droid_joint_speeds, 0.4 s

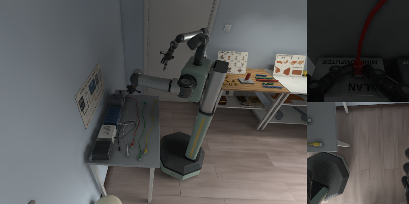R joints -8 119 33 141 -64 21 -133, 411 -277 309, 30 13 -95, 43 -91 0, 126, tips 0 -75 145, 23 74 147, 0 74 147, -23 74 147. L joints 91 11 -110 80 -68 -21 85, 652 62 52, 42 11 -90, -28 96 -1, 8, tips 0 14 144, 23 -77 146, 0 -12 146, -23 -77 145. Torso joints 675. Base. Camera -70 1124 1016, 29 -72 -63, -91 -41 5

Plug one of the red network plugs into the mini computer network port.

[-0.01, 0.00, 0.00, 0.00, 0.00, 0.00, 0.00, 0.00, 0.000, 0.000, 0.000, 0.000, 0.000, 0.000, 0.000, 0.000, 0.000, 0.000, 0.000, 0.000, -0.01, 0.00, -0.01, -0.07, 0.03, 0.02, -0.07, 1.00, 0.000, -0.033, -0.025, 0.000, 0.000, 0.000, 0.000, 0.043, -0.043, 0.000, 0.000, 0.000, 0.000, 0.000, 0.000, 0.000]
